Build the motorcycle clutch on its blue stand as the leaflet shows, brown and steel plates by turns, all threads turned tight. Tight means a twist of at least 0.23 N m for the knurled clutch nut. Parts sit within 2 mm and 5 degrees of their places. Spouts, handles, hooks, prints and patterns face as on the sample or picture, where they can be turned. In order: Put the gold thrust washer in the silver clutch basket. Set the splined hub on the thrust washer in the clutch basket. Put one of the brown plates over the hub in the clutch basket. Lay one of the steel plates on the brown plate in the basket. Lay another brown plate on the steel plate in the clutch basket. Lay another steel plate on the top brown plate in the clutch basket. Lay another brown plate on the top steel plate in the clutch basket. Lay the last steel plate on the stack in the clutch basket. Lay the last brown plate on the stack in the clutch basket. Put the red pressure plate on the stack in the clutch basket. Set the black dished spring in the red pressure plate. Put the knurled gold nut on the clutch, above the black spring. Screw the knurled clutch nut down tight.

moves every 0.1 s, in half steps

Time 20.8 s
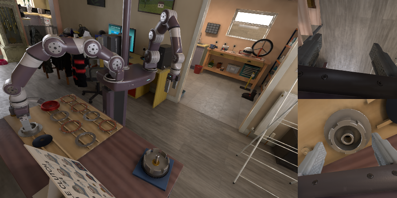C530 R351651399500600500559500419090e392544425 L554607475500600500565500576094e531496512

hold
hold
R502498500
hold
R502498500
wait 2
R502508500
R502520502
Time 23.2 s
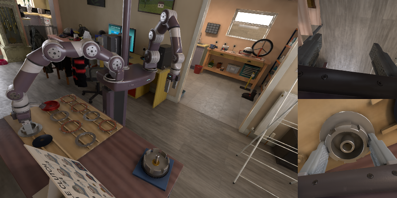C530 R350658399500600500560500420077e391550424 L554607475500600500565500576094e531496512

hold
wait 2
R502482502
R502464502
R508440500
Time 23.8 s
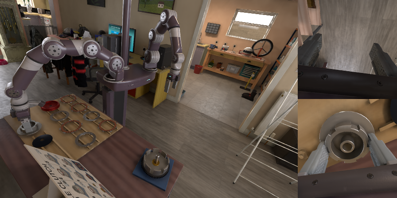C530 R351654399500600500560500420077e392547424 L554607475501600500565500576094e531496512

R522426497
R550428491500496500500
R575444486500494500500
R595464479500492500500
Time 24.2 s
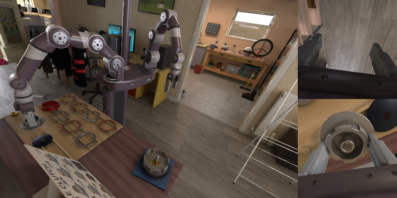C530 R363641396499600499562500421077e399533424 L554607476501600500565500576094e531496512

R605478478502492498500
R607486478502492498500
R607490478500490498500
R609490478498490498500
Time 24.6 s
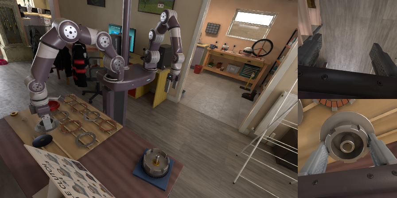C530 R385639391499600500567500426077e412525420 L554607475501600500565500576094e531496512

R609490478498490498500e553472475 Le500502500
R609490480500488498500
R609490478500488496500
R609490478500488496500
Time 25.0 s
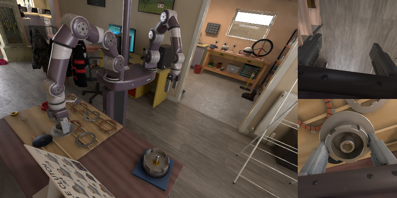C530 R408637385500600499573500431077e424519415 L554607475501600500565500576094e531496512

R607490478500488498500
R607490480500488498500
R609490480500488498500
R609490480500488498500
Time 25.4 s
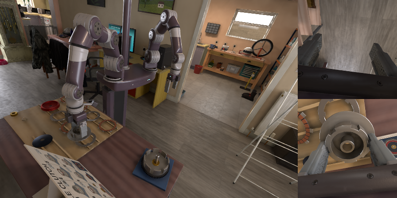C530 R431635380500600500579500438077e438517412 L554607475501600500565500576094e531496512

R607490478500488498500
R607488478500488498500
R607488478500488498500
R609490478500488498500
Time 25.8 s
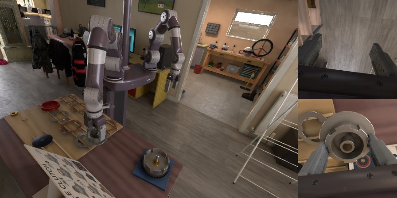C530 R454634375500600500584500445077e453516410 L554607475500600500565500576094e531496512

R609490480500490498500
R607490480498490500500
R607490480498490500500
R607488478498490500500
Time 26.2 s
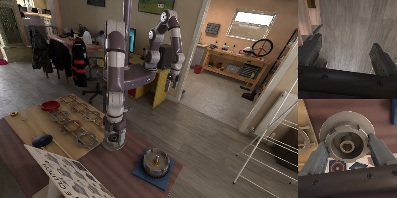C530 R477632369499600500587501452077e467518409 L554608475500600500565500576094e531496512

R607488478500490500500
R607492478500490498500
R609494480500490498500
R609494480498492498500
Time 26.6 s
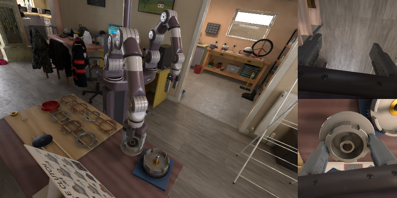C530 R500631364499600501591501458077e480522408 L554607475500600500565500576094e531496513

R607496478498494498500
R605498478
R601500480
R587502485498498498500
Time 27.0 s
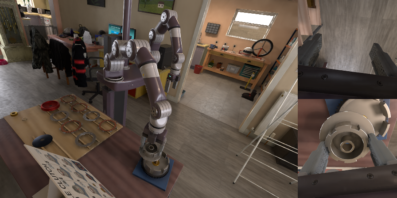C530 R522632359499600500591501460077e491531406 L554608475500600500565500576094e531496513

R567504488
R540508494
R516510497
hold
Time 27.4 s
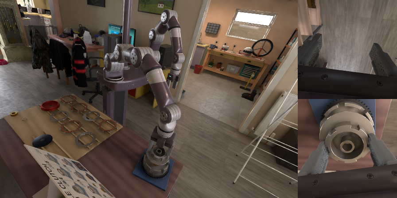C530 R529634357500600500592500460077e497538406 L554608475500600500565500576094e531496513

R500498502
hold
hold
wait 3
R498496504
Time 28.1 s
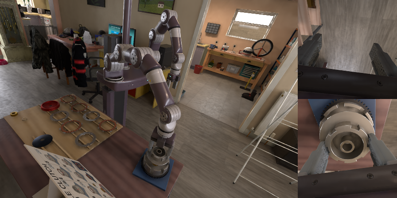C530 R529634357500600500592500460077e497538405 L554608475500600500565500576094e531496513

hold
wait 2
R498498502
R498502502502500500500
R498504504
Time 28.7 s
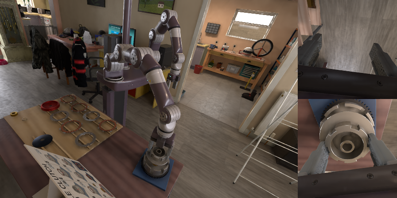C530 R529635357500600500592500460077e497539405 L554608475500600500565500576094e531496513

R498506502
R498512502
R498520502
R500530502
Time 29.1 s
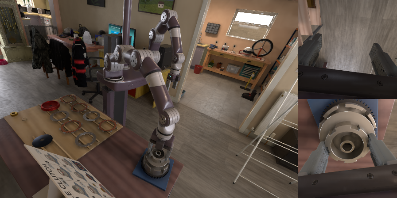C530 R529638357500600501592501460077e497541404 L554608475500600500565500576094e531496513

R500536504
R498538504
R498532502
R500522502
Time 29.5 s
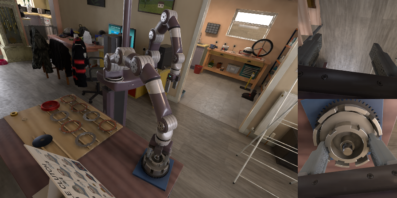C530 R529647357500600501592501460077e498547403 L554608475500600500565500576094e531496513

R500514504498500500510
R500504502498500500508
hold
hold
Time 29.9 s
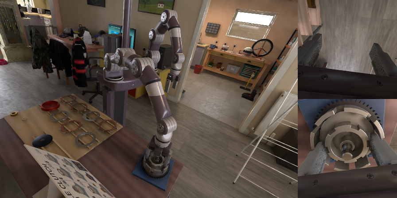C530 R529649358500600500592500460085e498549403 L554608475500600500565500576094e531496513

hold
hold
R498480502
R498462502500500500460
R498442502500500500460
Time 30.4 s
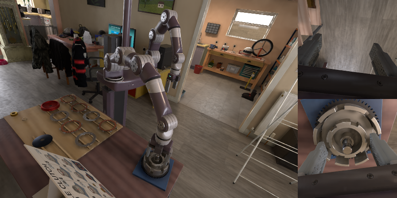C530 R529644358500600500592500460068e498546404 L554608475500600500565500576094e531496513

R494436504500498500460
R474448509500496500479
R451468515500494500500
R425490520502492500500
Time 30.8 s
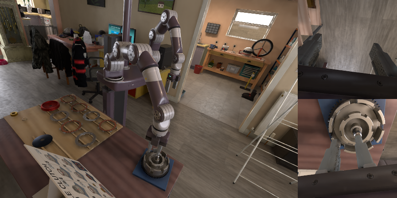C530 R521634359500600499593500464031e494535406 L554608475500600500565500576094e531496513

R405504525502490500500
R397510528500488500500
R395512528500486502500
R395512528500484502500
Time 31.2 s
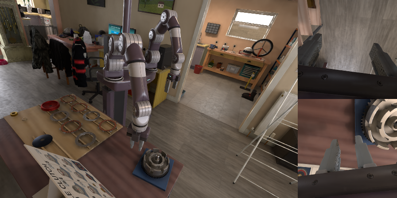C530 R499637365500600500596500473031e483527406 L554607475500600500565500576094e531496513

R395512528500484502500
R395512528500484502500
R395514528502482500500
R393514528502482500500
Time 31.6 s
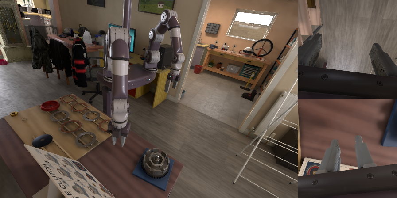C530 R477640371501600500599499485031e470523406 L554608475500600500565500576094e531496513

R393512528500484500500
R395512528500484500500
R395512528500482500500
R395512528498484500500
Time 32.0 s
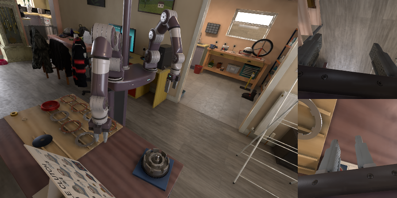C530 R454643377503600500600497498031e456522406 L554608475500600500565500576094e531496512

R395512528498484502500
R394514530500484502500
R394514530500486502500
R393512528498488502500
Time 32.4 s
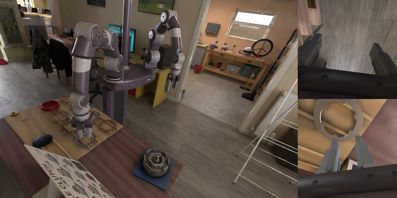C530 R432646383503600500600497509031e440524407 L554607475500600500565500576094e531496512

R397512526498488502500
R407512525500492502500
R421510522500496504500
R441506515500498504500
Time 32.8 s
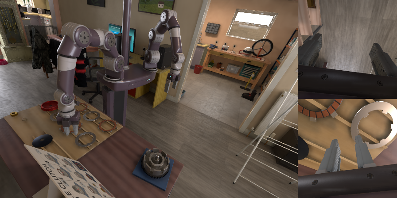C530 R413649388502600499599498514031e426527411 L554607475500600500565500576094e531496512

R463502510
R482502505
hold
R500498500
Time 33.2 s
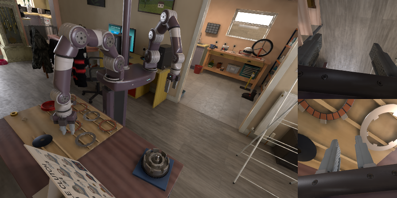C530 R410649389501600499599499514031e423528412 L554607475500600500565500576094e531496512

hold
hold
R500498502
B503502496
B511508485
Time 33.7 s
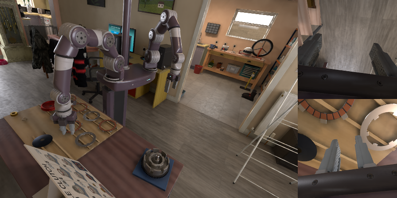C530 R410649389501600499599499514031e423527412 L554607475501600500566500575094e531496512

B522515469
B532522453
B540527442
B546530435
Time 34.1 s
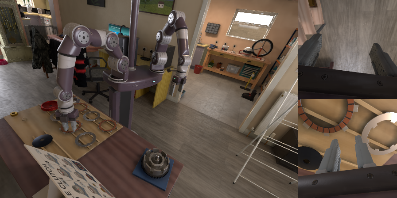C530 R410649397501600499600499501031e427527417 L565607463500600500575500566094e547496503

B548530433
B545529435
B539526442
B532521454
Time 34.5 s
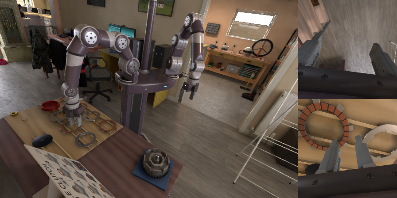C530 R413649406501600499598499481031e432528424 L577608442500600500586500551094e566496485

B522514469
B510507485
hold
hold
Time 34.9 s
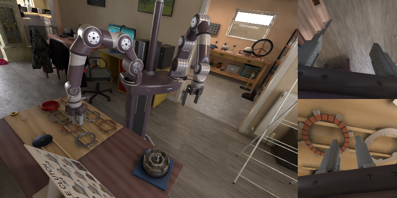C530 R413649409501600499597499476031e434527426 L580608435500600500589500545094e572496479

hold
hold
hold
hold
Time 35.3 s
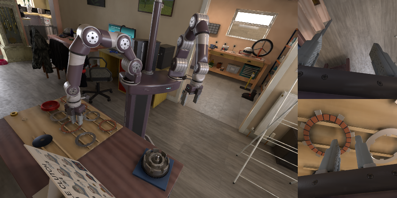C530 R413649410501600499597499476031e434527426 L579607435500600500589500545094e572496478

hold
hold
R502512502
R504526500
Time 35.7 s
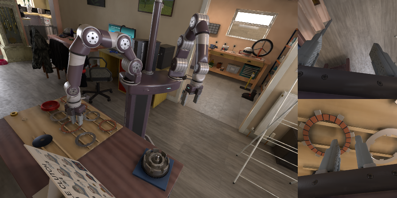C530 R413650410501600499597499476031e434528425 L579607435500600500589500545094e572496478

R506536500
R506540500
R504532502
R502520502498500500500
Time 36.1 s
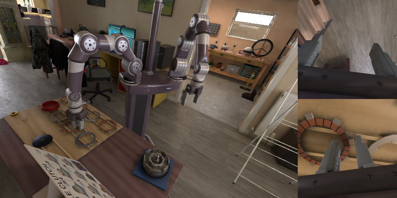C530 R414659409501600499597499476031e431535423 L579607435500600500589500545094e572496478

hold
hold
hold
R502498502500500500469
